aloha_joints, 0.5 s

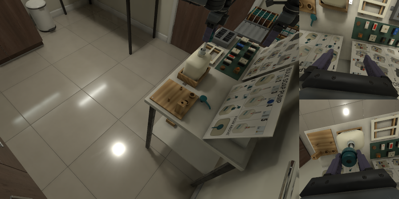R joints -21 0 -20 113 -65 -98 83, 225 -67 1059, 0 0 -100, 0 100 0, 46. L joints 9 -4 -22 89 -2 -99 24, 458 73 1091, 0 0 -100, 0 100 0, 94. Torso joints 756. Base. Camera 422 -800 1505, -32 47 -82, 78 63 6
[0.164, -0.071, -0.378, 1.557, -0.036, -1.735, 0.420, 1.00, -0.362, 0.000, -0.345, 1.970, -1.132, -1.710, 1.455, 0.49, 0.756, 0.000, 0.000, 0.000]

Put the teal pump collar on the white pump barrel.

[0.163, -0.072, -0.377, 1.558, -0.036, -1.736, 0.419, 1.00, -0.345, -0.004, -0.366, 1.946, -1.189, -1.705, 0.827, 0.45, 0.756, 0.000, 0.000, 0.000]
